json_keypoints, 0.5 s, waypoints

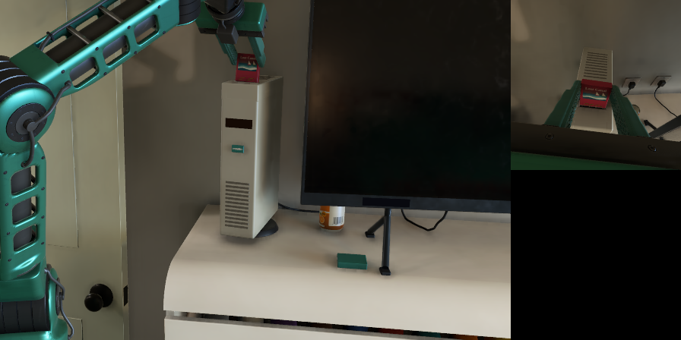R 713 -203 403, 74 36 -57, 43 -90 -3, 50. Camera -205 -1046 478, 73 64 -25, 67 -74 3
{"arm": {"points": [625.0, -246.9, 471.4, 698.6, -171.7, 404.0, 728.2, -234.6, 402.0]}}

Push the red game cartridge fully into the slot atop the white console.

{"arm": {"points": [611.9, -248.9, 450.4, 694.8, -177.4, 393.0, 719.9, -231.3, 392.9]}}
